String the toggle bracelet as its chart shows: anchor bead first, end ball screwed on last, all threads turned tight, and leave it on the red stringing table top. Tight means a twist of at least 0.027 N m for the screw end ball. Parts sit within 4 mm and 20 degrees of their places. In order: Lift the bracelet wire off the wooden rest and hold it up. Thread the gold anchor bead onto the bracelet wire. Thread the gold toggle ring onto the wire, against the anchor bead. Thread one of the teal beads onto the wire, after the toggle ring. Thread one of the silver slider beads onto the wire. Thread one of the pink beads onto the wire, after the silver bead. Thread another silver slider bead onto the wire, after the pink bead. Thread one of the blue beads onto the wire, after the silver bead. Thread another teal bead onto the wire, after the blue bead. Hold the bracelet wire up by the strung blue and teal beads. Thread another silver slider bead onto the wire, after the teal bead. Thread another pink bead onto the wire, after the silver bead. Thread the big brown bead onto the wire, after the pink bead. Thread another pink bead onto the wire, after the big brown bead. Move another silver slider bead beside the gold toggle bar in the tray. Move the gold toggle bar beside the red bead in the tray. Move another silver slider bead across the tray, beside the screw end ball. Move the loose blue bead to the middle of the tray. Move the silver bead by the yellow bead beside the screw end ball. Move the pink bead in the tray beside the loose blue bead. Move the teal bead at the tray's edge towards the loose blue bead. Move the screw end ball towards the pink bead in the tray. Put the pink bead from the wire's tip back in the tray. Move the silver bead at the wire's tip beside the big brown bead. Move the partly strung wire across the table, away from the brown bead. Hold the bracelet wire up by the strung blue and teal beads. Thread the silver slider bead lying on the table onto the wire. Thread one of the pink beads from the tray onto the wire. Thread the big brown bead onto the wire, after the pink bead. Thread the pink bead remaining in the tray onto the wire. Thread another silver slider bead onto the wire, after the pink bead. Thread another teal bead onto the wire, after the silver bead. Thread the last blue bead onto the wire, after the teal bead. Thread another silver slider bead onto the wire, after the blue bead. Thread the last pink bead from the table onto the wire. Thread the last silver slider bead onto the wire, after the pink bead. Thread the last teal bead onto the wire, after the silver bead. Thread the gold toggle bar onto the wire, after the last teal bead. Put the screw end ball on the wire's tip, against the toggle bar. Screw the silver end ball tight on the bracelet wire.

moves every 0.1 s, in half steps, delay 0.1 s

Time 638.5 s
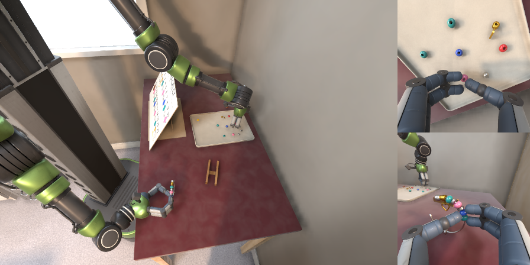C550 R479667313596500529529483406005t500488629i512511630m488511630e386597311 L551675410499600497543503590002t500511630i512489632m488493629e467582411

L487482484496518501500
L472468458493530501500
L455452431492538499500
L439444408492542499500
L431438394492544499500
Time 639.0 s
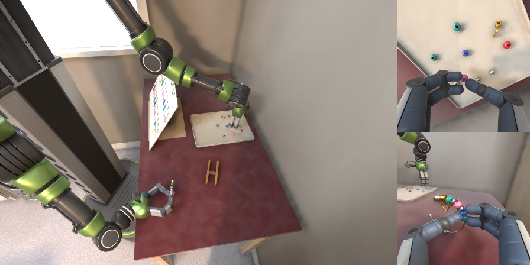C550 R479667313596500529529483406005t500488629i512511630m488511630e386597311 L549672405498600494553506584002t500511630i512489632m488493629e460587411

L424440386492542499500
L420442385492542499500
L417446384489540499500
L414448387489540499500
L411454386490542498500
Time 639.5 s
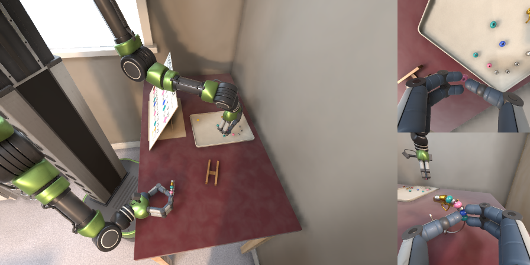C550 R479667312596500529528483406005t500488629i512511630m488511630e386597311 L535660384497599490575509566002t500511630i512489632m488493629e443593409

L406460389490542498500
L401470390489544496500
L396480393488546494500
L392492397488546494500
L387502401489546493500
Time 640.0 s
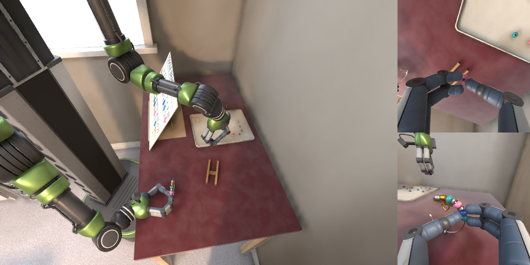C550 R479667312596500529529483406005t500488629i512511630m488511630e386597311 L517653363496599485590510542002t500511630i512489632m488493629e431596411

L384514406488546492500
L382524407490546490500
L380532411488546489500
L383538415488546489500
L391544421489548486500
